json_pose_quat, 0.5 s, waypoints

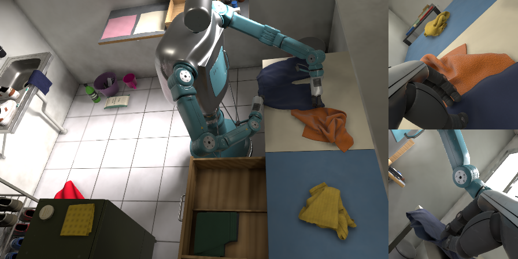R 352 -27 852, -1 72 -69, 0 69 72, 0, tips 12 39 124, 22 47 124, 3 49 125. L 615 18 852, 3 -6 -100, -34 94 -6, 22, tips 16 -31 123, 21 -66 125, 4 -69 125. Base. Camera 688 -1013 2121, -39 46 -79, 90 36 -24
{"right": {"position": [0.352, -0.027, 0.852], "rotation": [0.002, 0.003, -0.920, -0.392], "gripper": 0.000, "thumb": [0.012, 0.039, 0.124], "index": [0.022, 0.047, 0.124], "middle": [0.003, 0.049, 0.125]}, "left": {"position": [0.615, 0.018, 0.852], "rotation": [0.008, -0.175, 0.984, -0.031], "gripper": 0.022, "thumb": [0.016, -0.031, 0.123], "index": [0.021, -0.066, 0.125], "middle": [0.004, -0.069, 0.125]}, "base": [0.000, 0.000, 0.000]}

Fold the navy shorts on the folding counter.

{"right": {"rotation": [0.002, 0.004, -0.920, -0.392], "thumb": [0.021, 0.079, 0.100], "index": [0.017, 0.021, 0.108], "middle": [0.006, 0.035, 0.116]}, "left": {"position": [0.616, 0.019, 0.847], "rotation": [0.002, -0.176, 0.984, -0.030], "gripper": 0.030, "thumb": [0.015, -0.024, 0.125], "index": [0.021, -0.069, 0.125]}}
